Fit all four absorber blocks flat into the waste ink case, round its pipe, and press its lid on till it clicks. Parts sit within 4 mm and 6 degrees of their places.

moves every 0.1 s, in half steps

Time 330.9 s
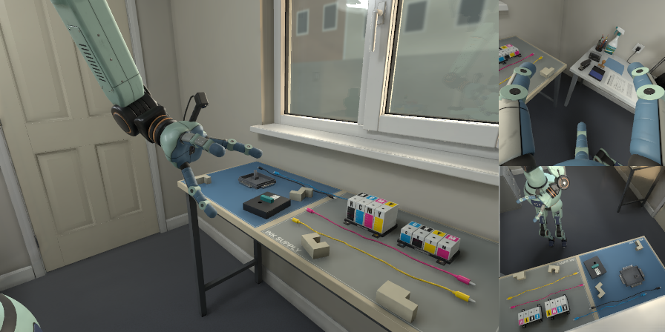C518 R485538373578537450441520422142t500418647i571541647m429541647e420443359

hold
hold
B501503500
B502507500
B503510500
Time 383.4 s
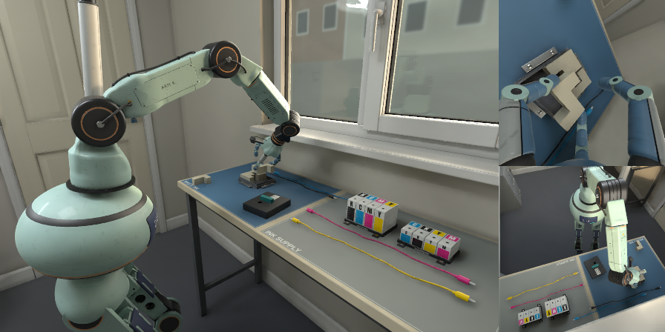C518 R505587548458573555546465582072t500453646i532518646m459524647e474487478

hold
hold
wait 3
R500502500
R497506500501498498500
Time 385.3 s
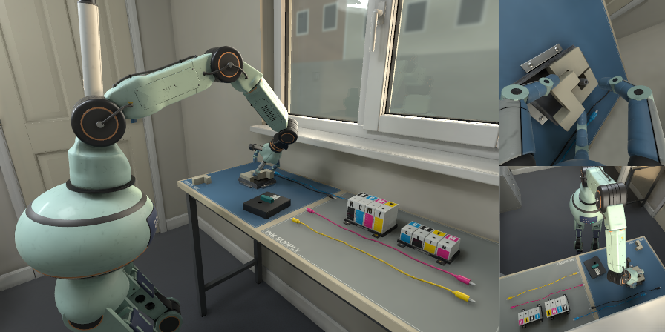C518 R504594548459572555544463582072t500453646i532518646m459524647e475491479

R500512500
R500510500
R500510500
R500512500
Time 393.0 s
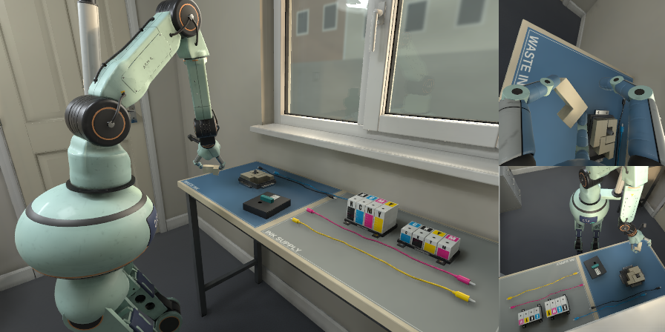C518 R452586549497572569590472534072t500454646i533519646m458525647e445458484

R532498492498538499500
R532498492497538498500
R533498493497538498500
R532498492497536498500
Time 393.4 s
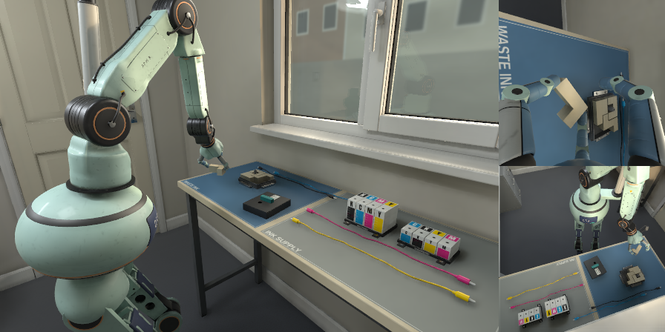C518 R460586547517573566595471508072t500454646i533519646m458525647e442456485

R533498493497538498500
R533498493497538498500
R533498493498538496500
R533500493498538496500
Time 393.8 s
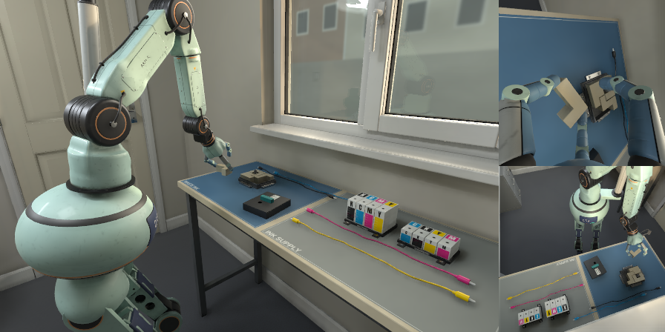C518 R468585545535574558594470482072t500454646i533519646m458525647e440456486

R533500493498538496500
R535500495499538494500
R534500496499538494500
R532500495499538494500
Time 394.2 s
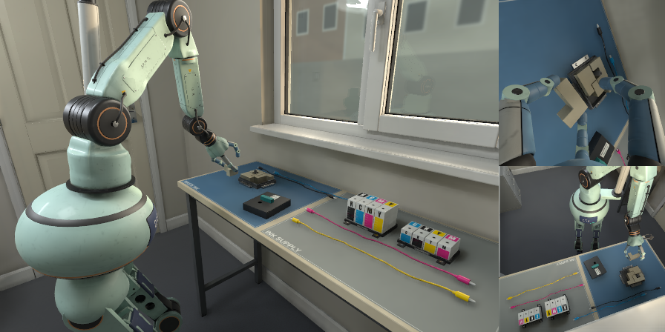C518 R476585543552573545584468456072t500454646i533519646m458525647e437457490

R532500495499538494500
R532500495501538493500
R532500495501538493500
R531500497501538493500
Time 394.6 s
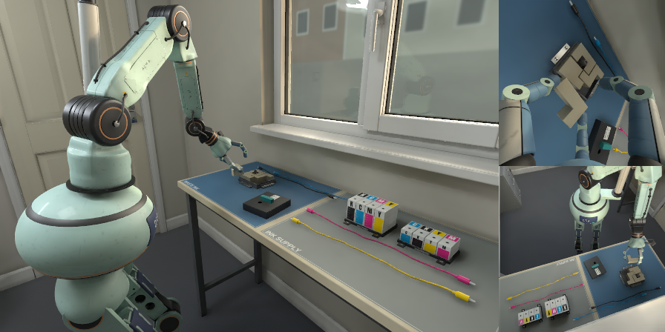C518 R483585541565570529567465435072t500454646i533519646m458525647e436459494

R531502497501538493500
R528502497501538493500
R529500495499538494500
R528500497499538494500
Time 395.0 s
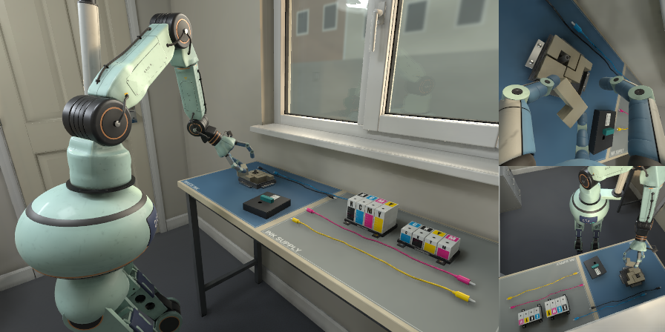C518 R490585540573568509545463419072t500454646i533519646m458525647e435464499

R528502497499538494500
R527500498501538493500
R525500497499538494500
R525500497500536497500
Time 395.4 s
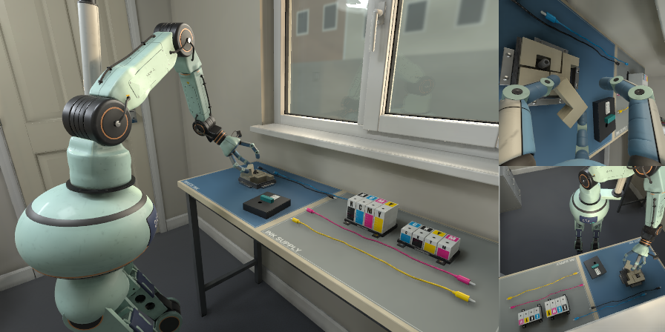C518 R496586539575565488519461410072t500454646i533519646m458525647e436470503

R525500497502538497500
R525502497503538500500
R524500499504538501500
R524500499504536501500
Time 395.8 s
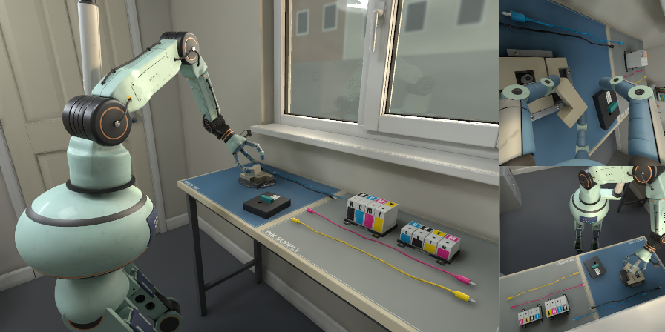C518 R501586538569566469493464407072t500454646i533519646m458525647e439476506

R524500496503536502500
R524500496505538504500
R522502497505536507500
R522502497507536508500
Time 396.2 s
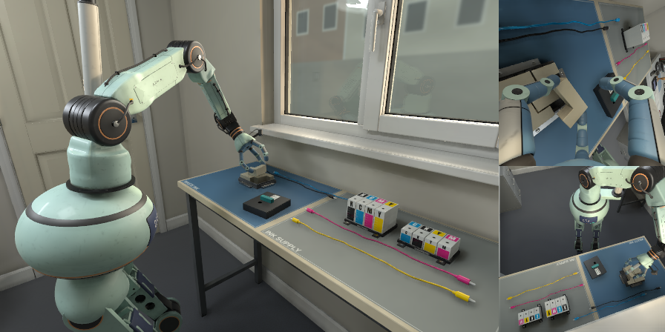C518 R505586536555570455469466411072t500454646i533519646m458525647e443482507

R522502497508534509500
R520508498507528508500
R514514498505520507500
R507510498503510502500
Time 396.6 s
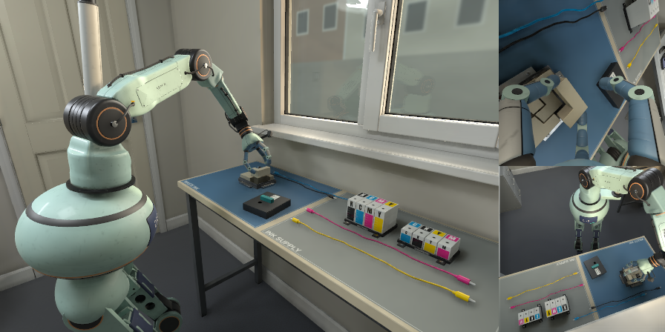C518 R508588536542575449455468417072t500454646i533519646m458525647e448489508

R503502500502504501500
R500500500
hold
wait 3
R498502499
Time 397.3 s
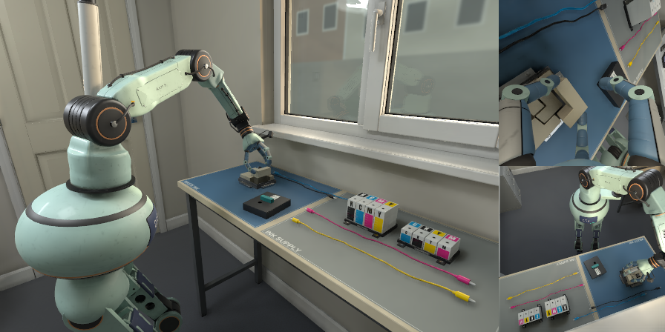C518 R508588536541575449454468417072t500454646i533519646m458525647e448489507

R496506499498498499500
R496508499
R496508499m504492499
R496508499
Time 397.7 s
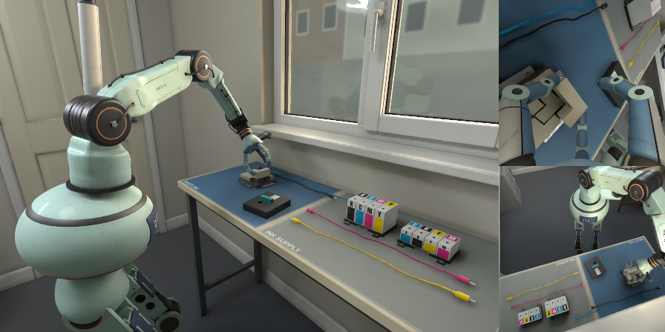C518 R508590535542575449455468417072t500454646i533519646m458525647e448490508

R497510500
R500510500
R500508500
R500508500
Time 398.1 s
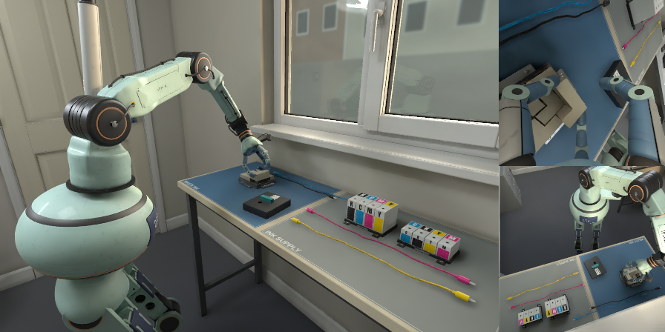C518 R507592535542575448455468417073t500454646i533519646m457524647e448491508

R500510500m507494499
R501510498
R500510500498498499500
R500510500
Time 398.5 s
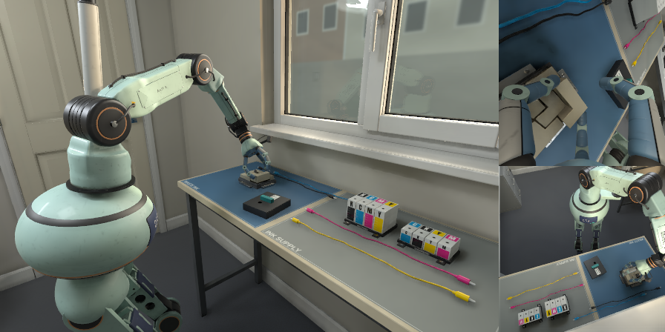C518 R507594535543574448455468417072t500454646i533519646m458525646e448493509

R500510500
R500508500
hold
hold
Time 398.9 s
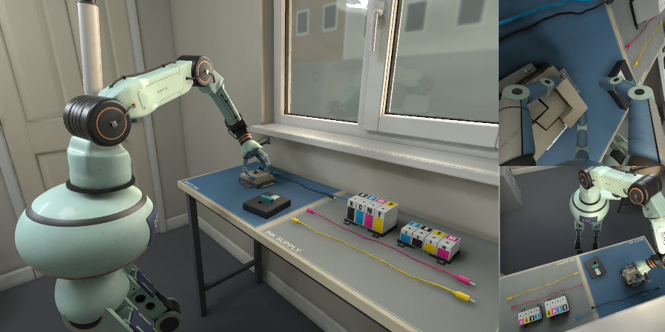C518 R507595535543574448455468417072t500455646i533519646m458525646e448494509

Rt500504500m504494500
R501500498t500501500m501498500
R501498498t500499500i501501500m499501500
R500496500t500497500i503502500m497502500
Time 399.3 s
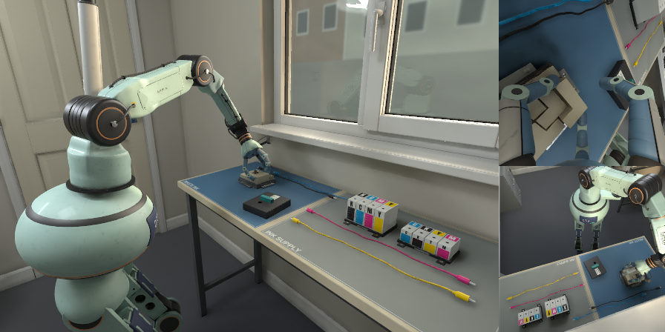C518 R507595535543574448455468417074t500453647i533519646m457526646e448494509

R500496500t500495500i505503500m496502500
R500496500t500490500i513507501m492504500
Rt500493500m495502500
Rt500497500i509505501m499500500
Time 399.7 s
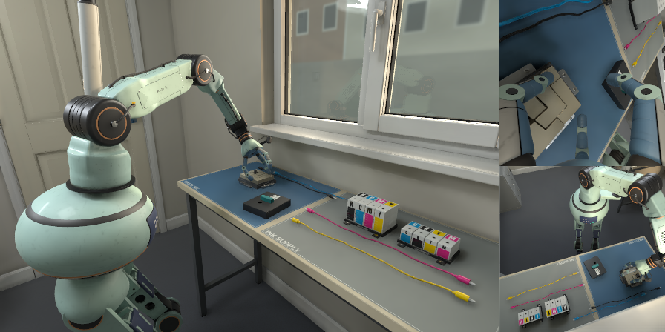C518 R507594535543574448455468417093t500445647i545526647m451529647e448493509

hold
Ri502501500
R500496500m501499500
R500480497501496498500
R499466494500492497500
